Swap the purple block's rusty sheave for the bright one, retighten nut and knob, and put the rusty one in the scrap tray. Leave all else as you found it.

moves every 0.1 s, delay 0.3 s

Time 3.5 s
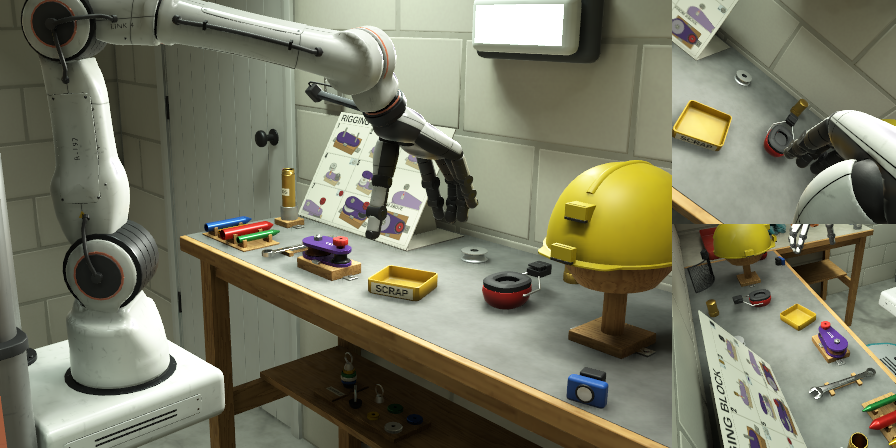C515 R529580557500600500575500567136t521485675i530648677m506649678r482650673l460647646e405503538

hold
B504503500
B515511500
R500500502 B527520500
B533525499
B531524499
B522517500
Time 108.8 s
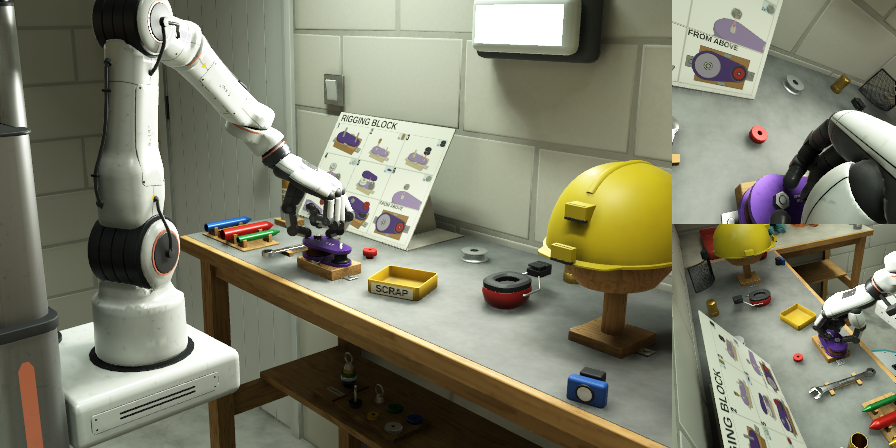C515 R490617655501600501599500489013t524542655i525591656m509561606r486557593l470555585e421503565

R498502500499552501500
R498502501499551502500
R498501501499552502500
R499501500500551502500
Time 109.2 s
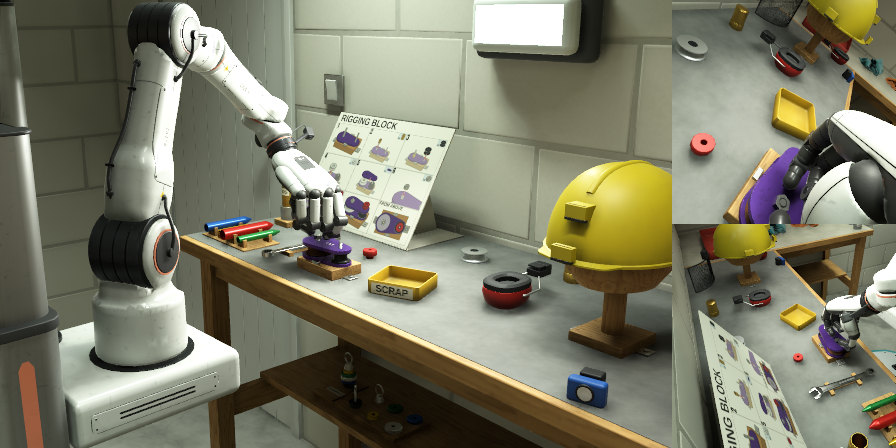C515 R490617655502600501563500422013t524542655i525591656m509561606r486557593l470555585e429509586

R499501500500551502500
R499500500501552502500
R500500500501545502500
R500500500501535502500
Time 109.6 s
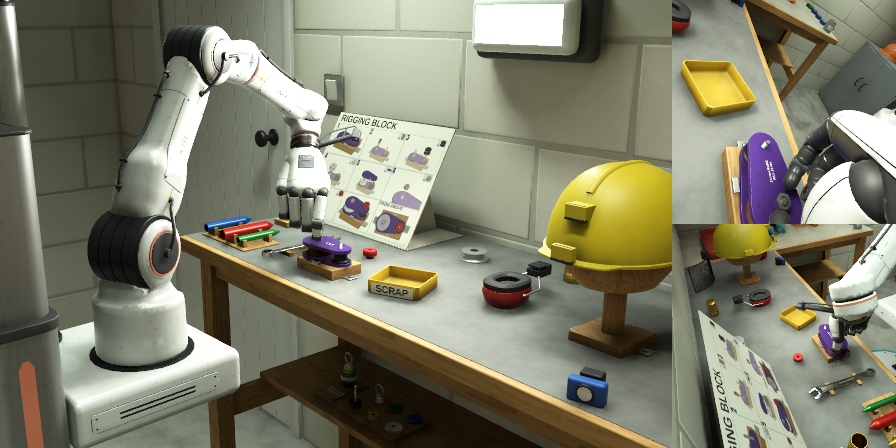C515 R489617655502600500490500401013t524542655i525591656m509561606r486557593l470555585e440518601

R499499500501521502500
hold
R499499499502501501500
hold
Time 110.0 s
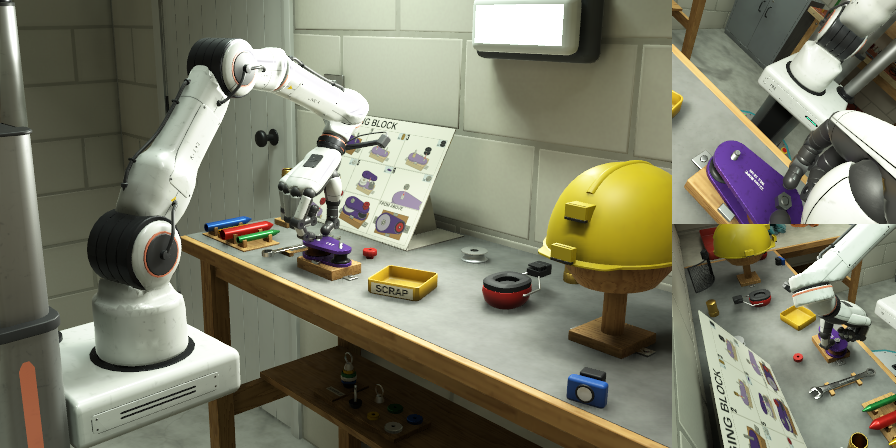C515 R490618656501600499435500424013t524542655i525591656m509561606r486557593l470555585e449523603

R500499499t501505500i501494500
Ri501490500
Ri500495500
Rt500502500i500496500
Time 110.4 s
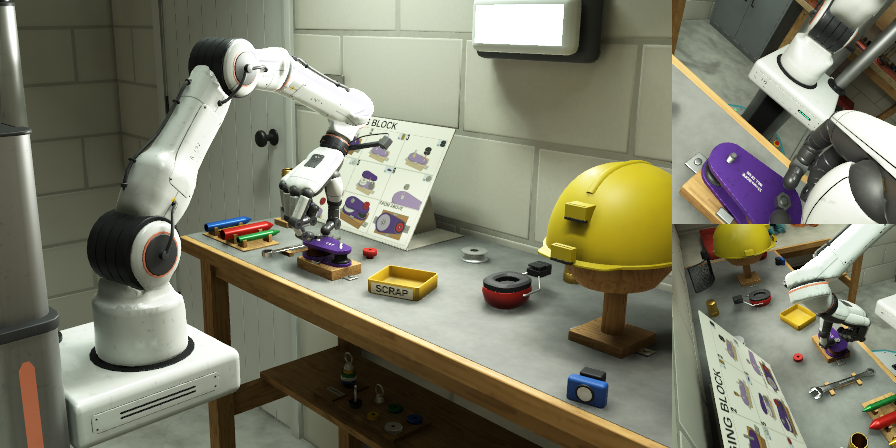C515 R489617656500600500433500426013t524542655i525591656m509561606r486557593l470555585e450523603

Rt500502500i500499500
Rt500503500i500499500
Rt499500500
Rt500502498i501496498m500500499r500500499l500500499
Rt500505497i501493497m500500496r500500496l501500496
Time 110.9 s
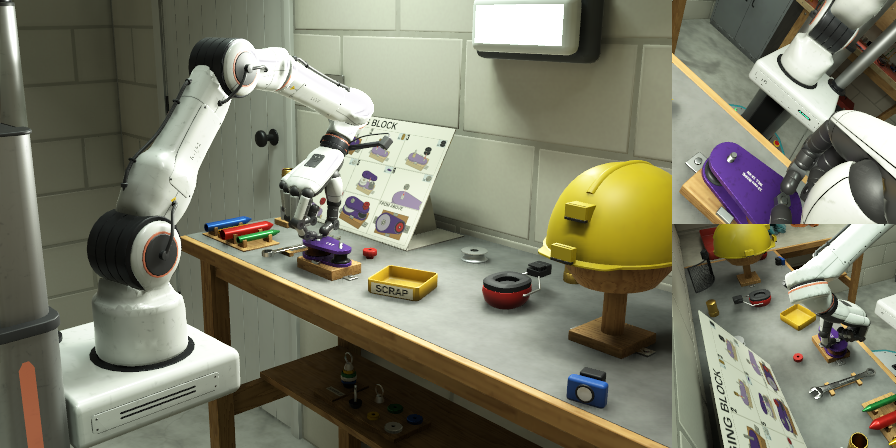C515 R489617656500600500433500426003t525548655i525584657m509561606r486557593l470555585e450523603

Rt501508497i501491496m500499495r500500496
Ri501492496m500500495r500500496l501501496
Rt501508497i501491496m500500495r500500496l501501496
Ri502491496m500500495r500501496
Rm500500496r500501496l500501497
Rm500500496r500501496l500501497
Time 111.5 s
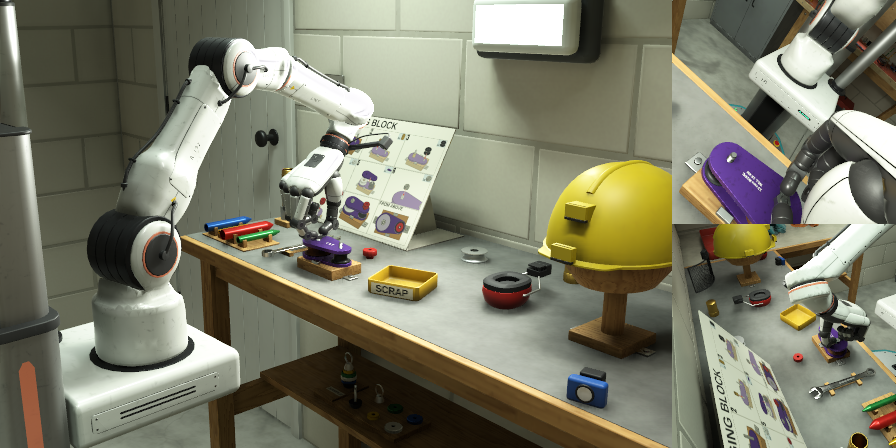C515 R489617656500600500433500426001t524549654i526582656m509561600r486557589l470556580e450523603

R500500499500494500500m500500496r500501496l500501497
R500500499500483500500
R500500498500469500500m500501497r499502498l500501498
R500500498500457500500
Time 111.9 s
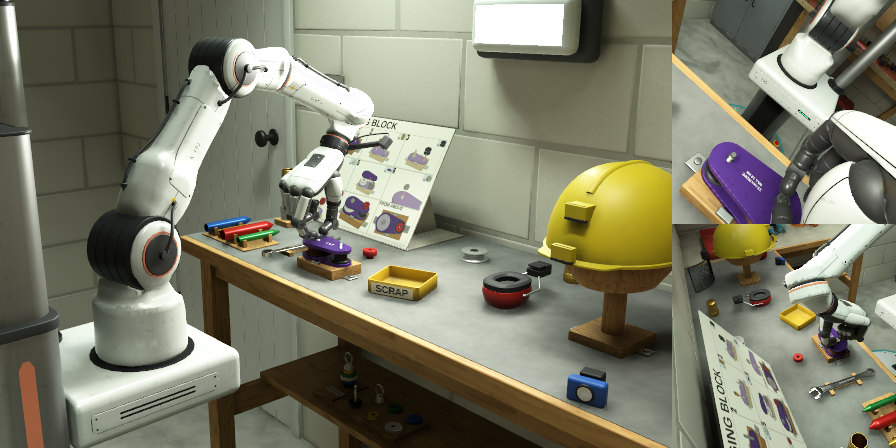C515 R489617656500600500433500426001t525550654i526582657m509561594r486557584l470557576e450523603

R500500498500449499500m500502498r499502498l500501498
R500499497499447499500
R500499498499447499500
R500499498499448500500
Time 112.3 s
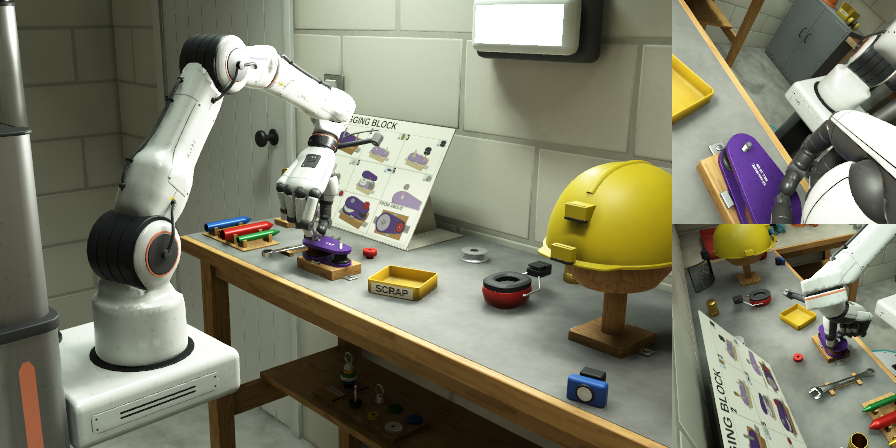C515 R489617655500600501469501405001t524550654i526582657m509562590r486559581l469559573e445521603

R501499498500448500500
R501499498500447499500
R501499498500448499500
R501500498500449499500
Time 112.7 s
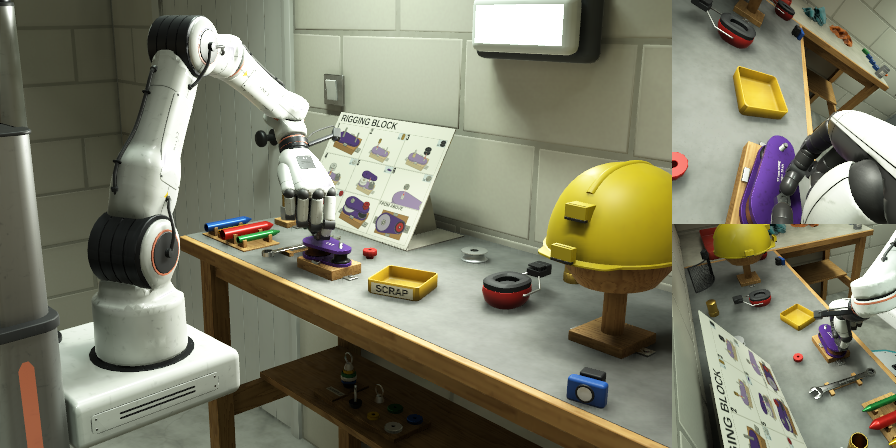C515 R489617655499600500545500411002t524550654i526582657m509563589r485560580l469559572e433513594

R501500498501450500500
R501500498501450500500
R500500499501455499500
R500500499501464499500
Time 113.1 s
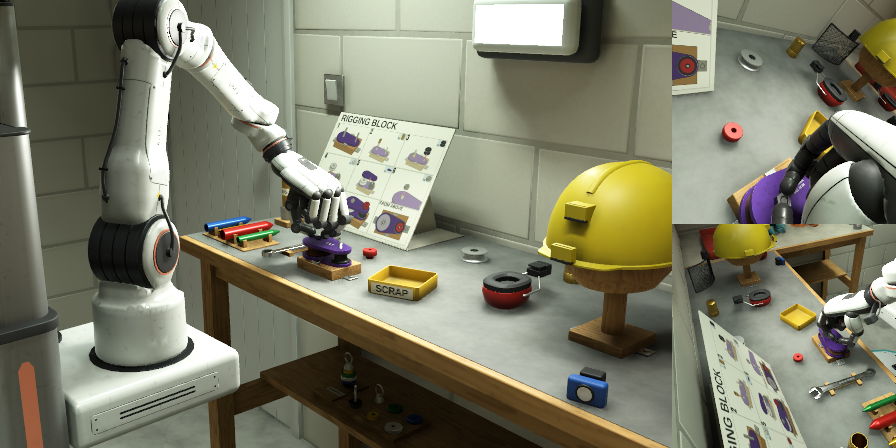C515 R490617655500600499592500460002t524549654i526582657m509563589r485560580l469559572e425505575

R500501498501470500500
R499501498501473501500
R499501498501478500500
R500501499501482500500
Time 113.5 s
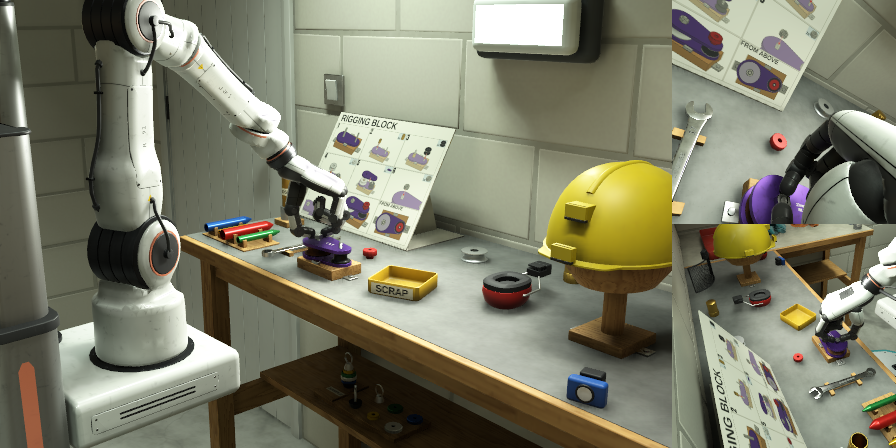C515 R490617655501600499594500535002t524549654i526582657m509563589r485560580l469559572e419503559

R499501499501484500500
R499501499501485501500
R500501498500486501500t502507497r500501499
R500501498500487501500
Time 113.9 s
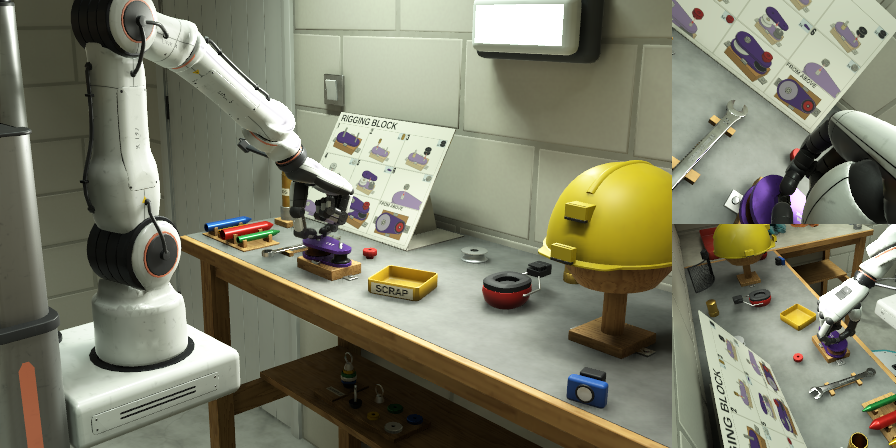C515 R490617655501600499576500565002t524550654i526582657m509563589r485560580l469559572e417503555

R499501499500487501500
R499501499501486501500
R499501499501485501500
R499501499500484501500
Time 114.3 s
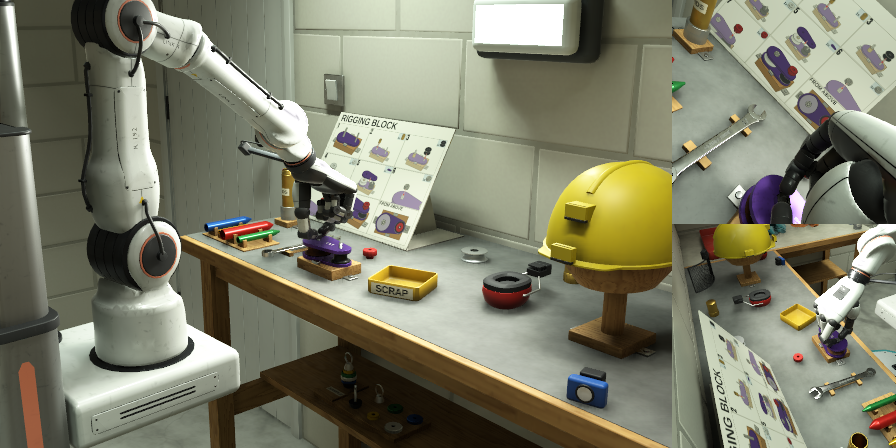C515 R491617655501600499560500580002t525550654i526582657m509563589r486561579l469559572e417503555

R499501499500483501500
R498501499501479501500
R498500500501476501500
R499500500501474502500
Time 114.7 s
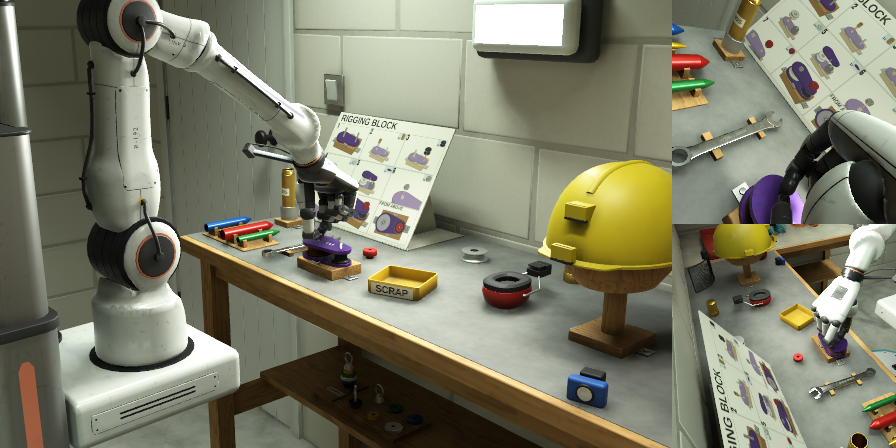C515 R491617655502600499543500590002t525550654i526582657m509563589r486561579l469559572e419503557

R499500500500469502500
R498500500500463502500
R498500500500459502500
R498500500500453502500
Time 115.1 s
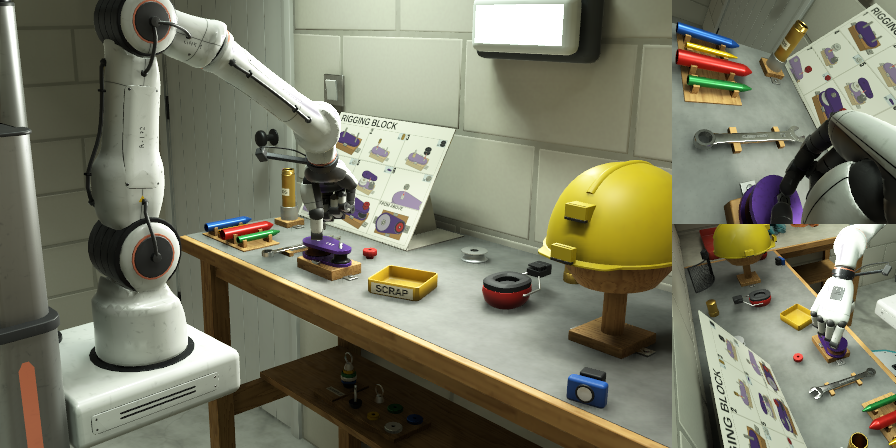C515 R491617655502600499506500600002t525550654i526582657m509563589r486561579l469559572e424503562

R498500500500449502500
R498500500499449503500
R499500499498452503500
R499500499498463502500
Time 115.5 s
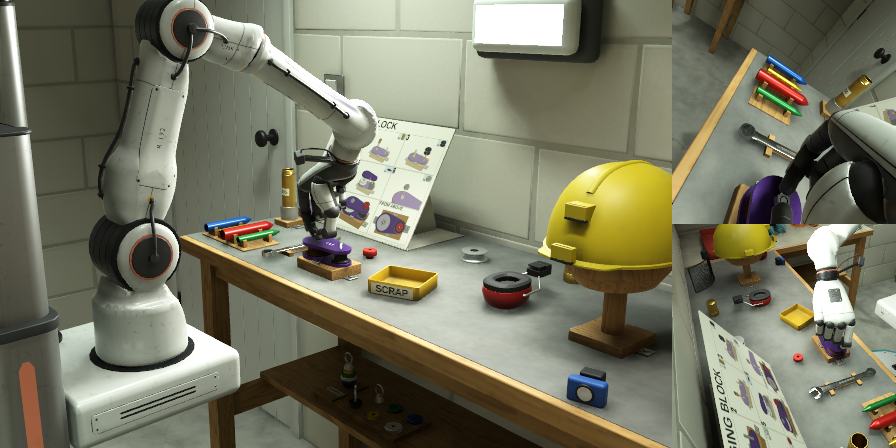C515 R491617656503600500447501585002t525550654i526582657m509563589r486561579l469559572e438507572

R499500499499476502500
R499500499499488502500
hold
hold
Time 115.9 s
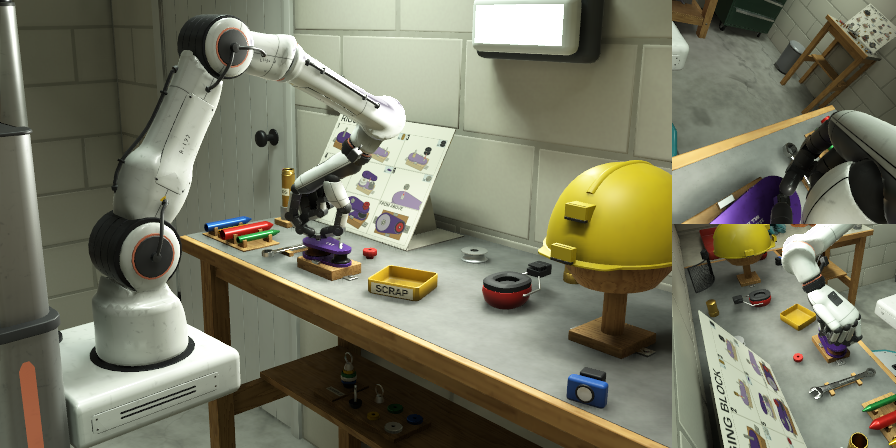C515 R490617656502600501405501532002t525550654i526582657m509563589r486561579l469559572e450514585

Rt502507498i501492496
Rt501503499i500497498
Rt500499500i500501500
hold
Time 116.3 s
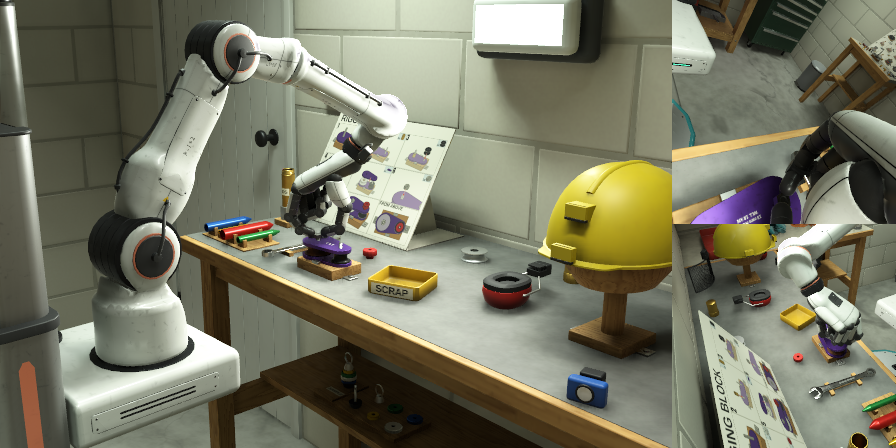C515 R490617656501600501402501521002t525549654i526582657m509563589r486561579l469559572e452516588

Rt500498500i500502500
R499500499500500500500t500497500i500502500
Rt500495500i499505500m500500501r500500501l500500501
Rt500494500i499507500m500499507r500499502l500499502
Rt500497501i499505500m500499508r500497508l501497507
Rm500500509r500498505l502496507
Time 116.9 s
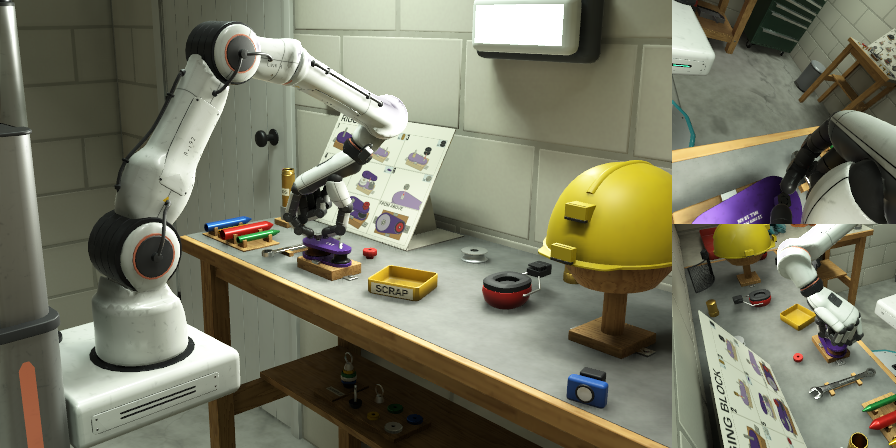C515 R490617656500600500402500522006t525547654i526585657m509563589r486561579l469559572e452516588

R500499499500501500500m499500508r500498508l501498507
R500499499500509500500m499499507r500499506l501500505
R500499499500520500500r500500506l500501504
R501498498500533499500m500500502r500500503l501500503
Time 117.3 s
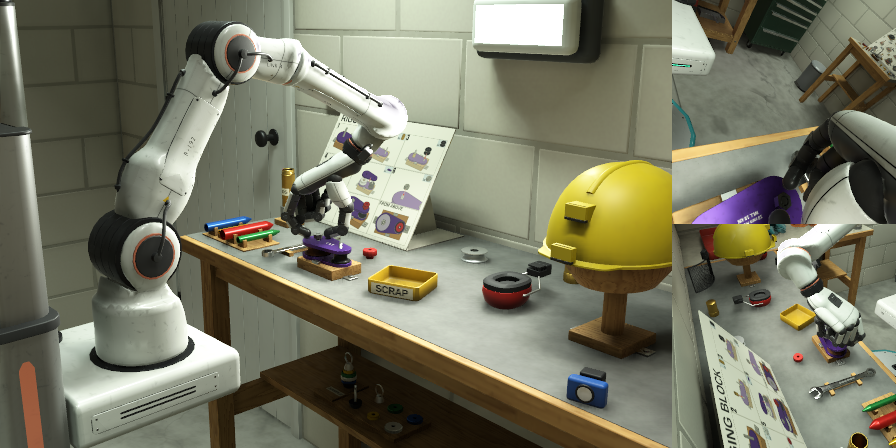C515 R490617656500600500402500522013t525542655i525591657m509562598r486558586l469556578e452516588

R501499498501545499500r500500502
R500499497502551499500
R500498497502552499500
R500498497502548499500
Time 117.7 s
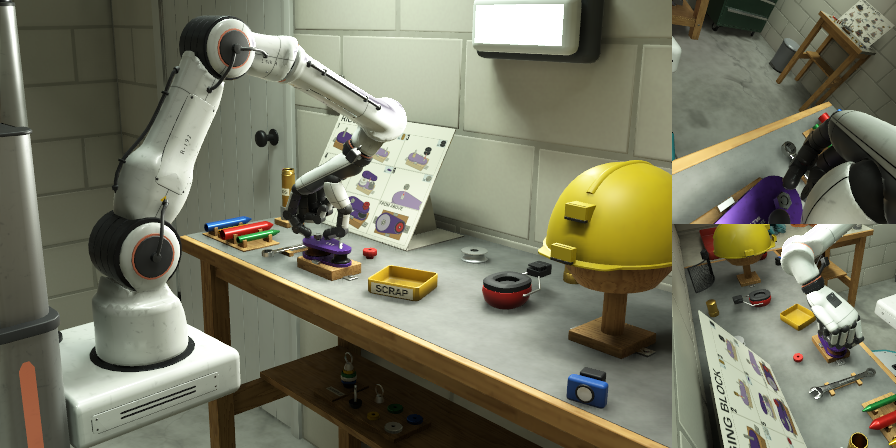C515 R490618656500600499412501548013t524543655i525591657m509561605r486557593l470556584e449513583

R500499497501545498500
R500499498501539498500
R499498498501533498500
R499498498501527498500
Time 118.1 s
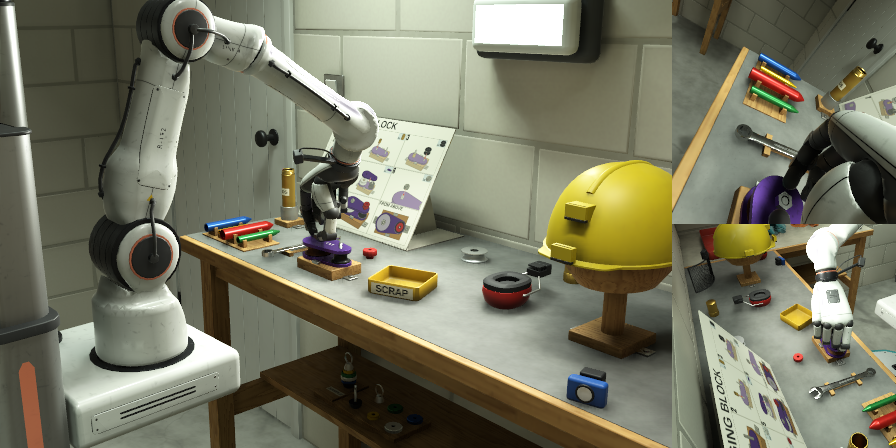C515 R491618656499600498461501592013t525543655i525591657m509562605r486557594l470555585e434505570

R500499498501524498500
R500499499500521498500
R499499499500518498500
R499499499500517498500
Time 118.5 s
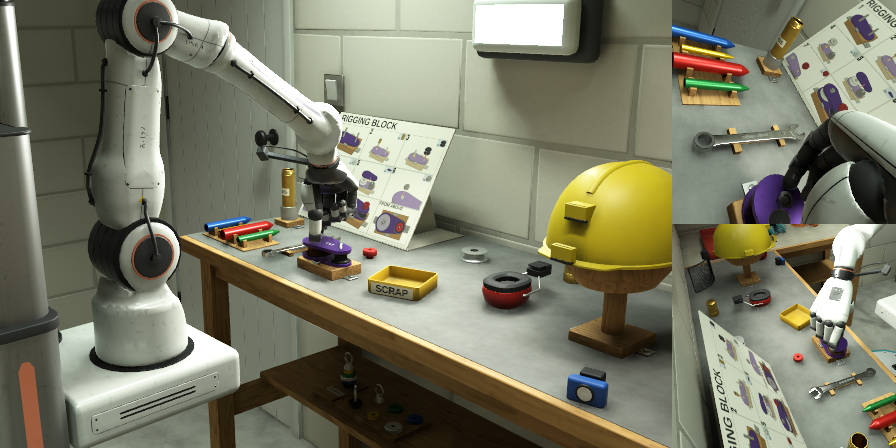C515 R491617655499600499519501598013t525543655i525591657m509562605r486557594l470555585e423503561

R500499499500515499500
R500499500500514499500
R500499499500514499500
R499500499499513499500
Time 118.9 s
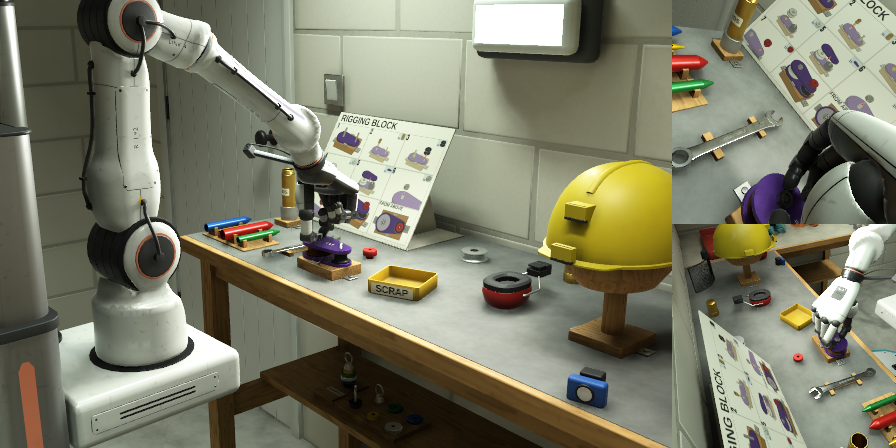C515 R491617655500600500548500588013t525543655i525591657m509562605r486557594l470555585e418503557

R499500499499513499500
R500500499500515499500
R500499499500516500500
R500499499500517500500
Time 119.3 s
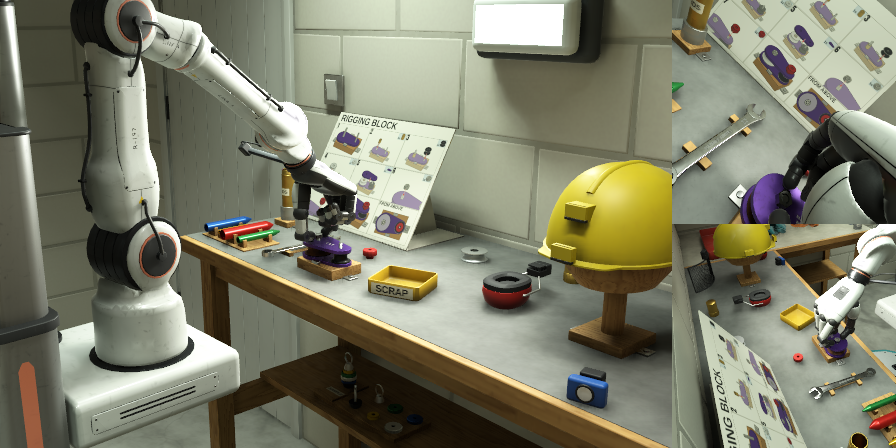C515 R490617655500600500563500578013t525543655i525591657m509562605r486557594l470555585e417503555

R500499500499520499500
R500499500499525499500
R500499499499528499500
R500500499499533500500
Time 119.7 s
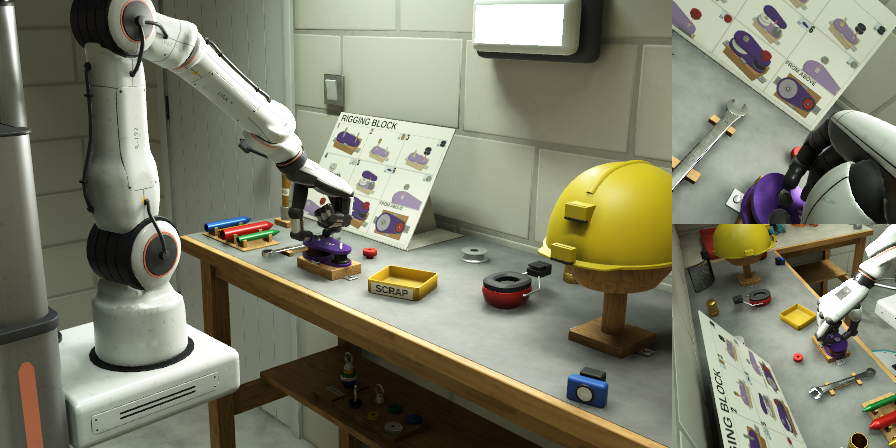C515 R490617655500600500579500562013t525543655i525591657m509562605r486557594l470555585e417503555

R499500499499541500500
R499500500499548500500
R498501500499550500500
R498502500498551500500
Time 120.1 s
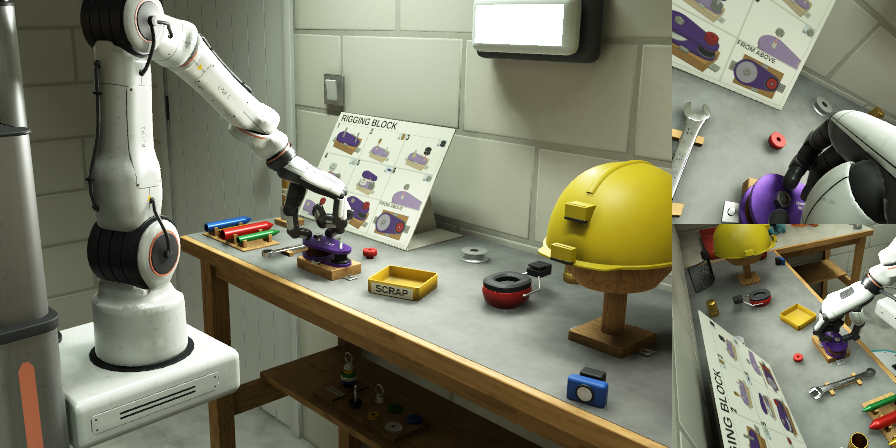C515 R490617655500600500598500521013t525543655i525591657m509562605r486557594l470555585e420503561

R498502500498553501500
R498502501499552502500
R498501500499551502500
R498501500499551502500
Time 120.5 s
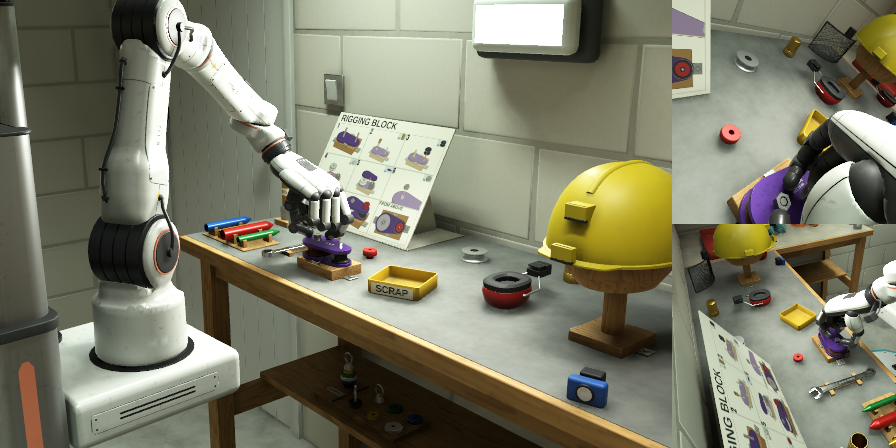C515 R490617655502600501586499449013t525543655i525591657m509562605r486557594l470555585e426506580

R498502500500552502500
R499502500500553502500
R499501500500553502500
R499500501501547502500
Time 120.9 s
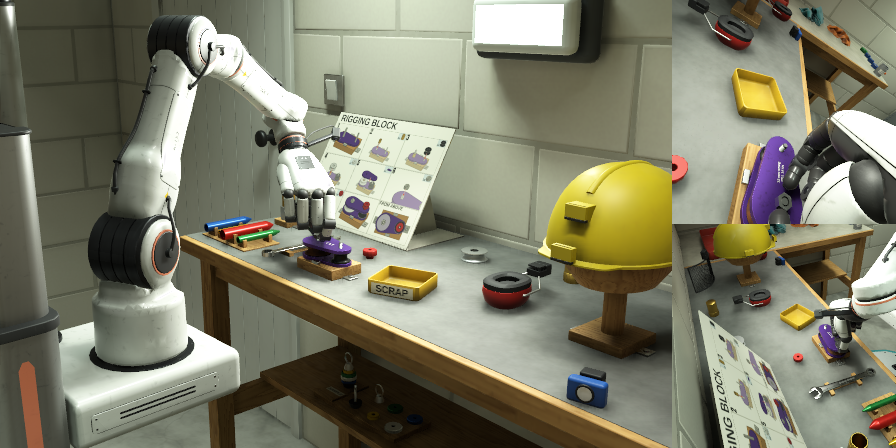C515 R490617655502600500535500406013t525543655i525591657m509562605r486557594l470555585e436515597

R499500500501537502500
R499499499501525502500
R499500499501512502500
R500499500
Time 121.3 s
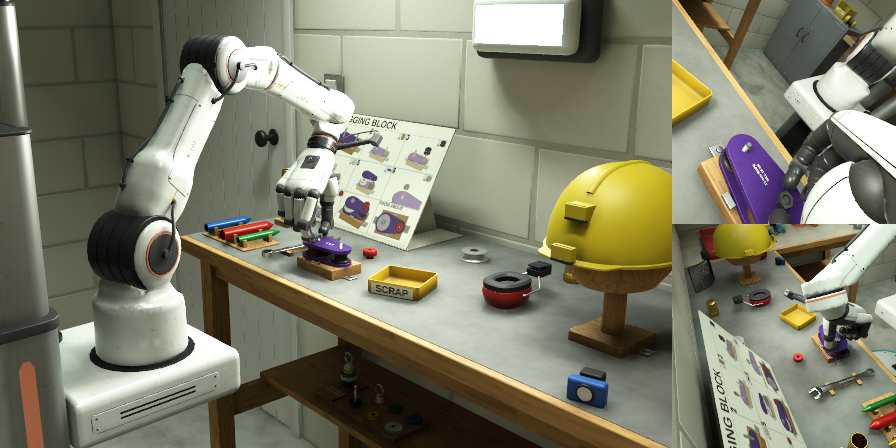C515 R489618655502600499458500409013t525543655i525591657m509562605r486557594l470555585e447523604

hold
R500499499501500500500t500504500i500495500
Rt500505500
Ri501495500
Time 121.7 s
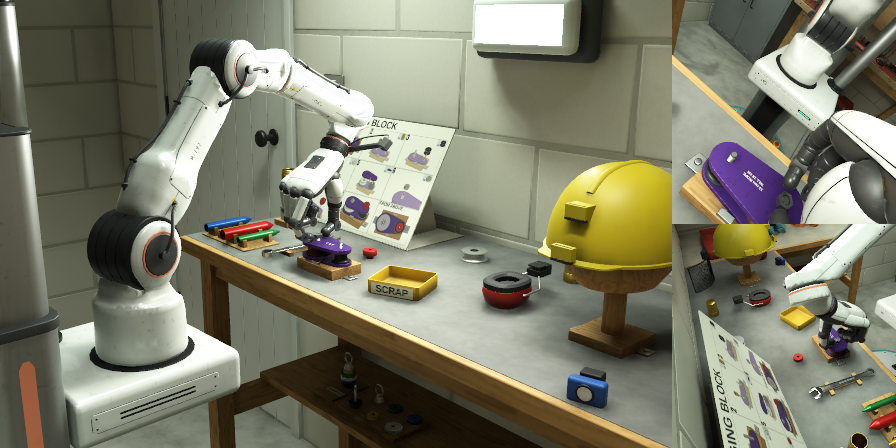C515 R489618656500600499432499426013t525543655i525591657m509562605r486557594l470555585e451524603

Rt500503500i501494500
hold
Rt500503500i500495500
Rt500499499i500498499
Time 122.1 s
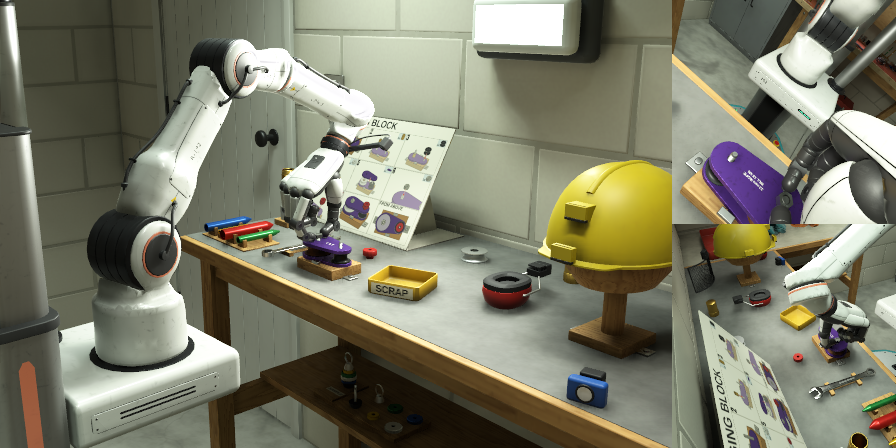C515 R489618656500600500432500427007t525547655i525588657m509562605r486557594l470555585e451524603

Rt500501498i500497498m500500498r500500498l500500498
Rt500504497i501495497m500500495r500500496l501500496
Rr500500496
Rt500506498i501494497m500500495r500500496l501501496
Rm500500496r500500496l501501496
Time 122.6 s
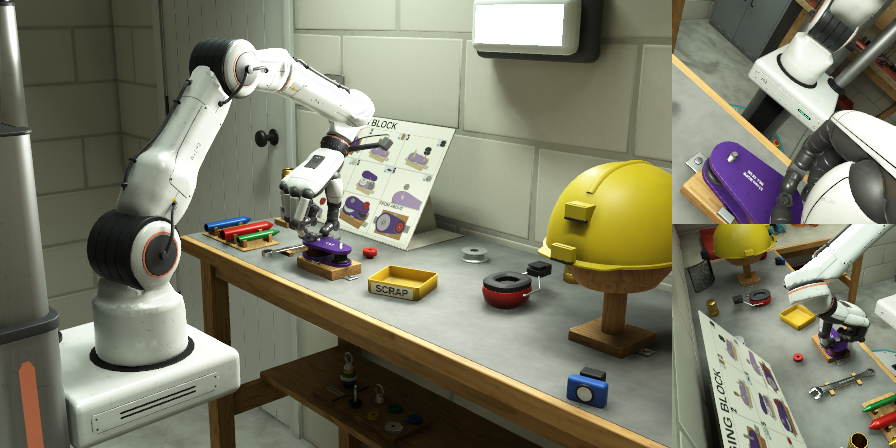C515 R489618656500600500432500426004t525547655i525583657m509562605r486557593l470555585e451524603

Rm500500496r500501496
Rm500500496r500501496l500501497
Rm500500496r500501496l500501497
R499499499500496500500m500500496r499501496l500501497
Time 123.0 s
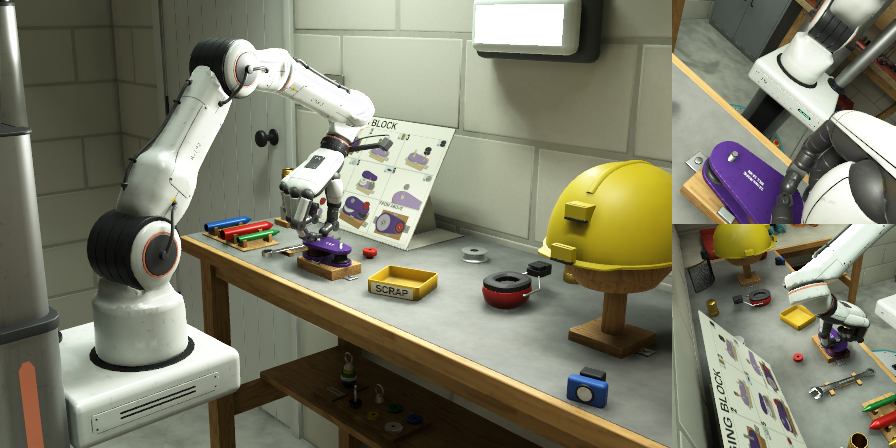C515 R489618656500600500432500426002t524549654i526583656m509562598r486557587l470556579e451524603

R499499499500486500500m500501496r499501497l500501497
R499499498500473500500
R499499498500460500500m500502498r500502498l500501498
R499499498500451499500
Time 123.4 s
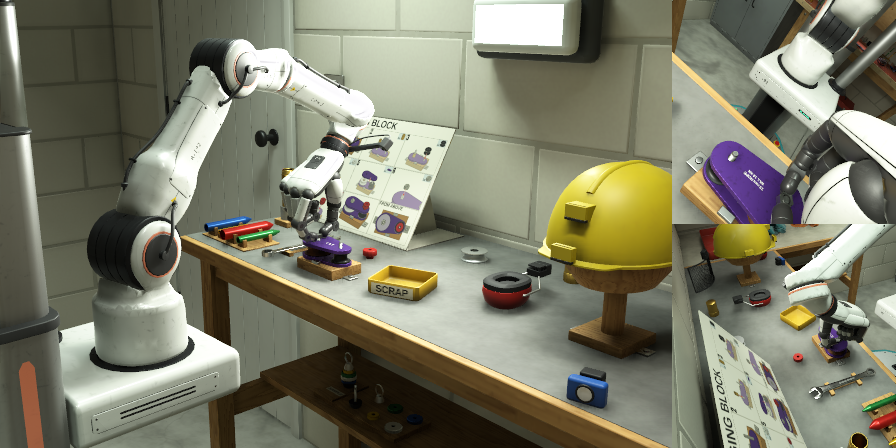C515 R489618656500600500433500426002t524549654i526583656m509562593r486558583l470557575e450524603

R500499498500447499500
R500498497499447499500i501494498r499502499
R500498497499448499500
R500499498499448499500
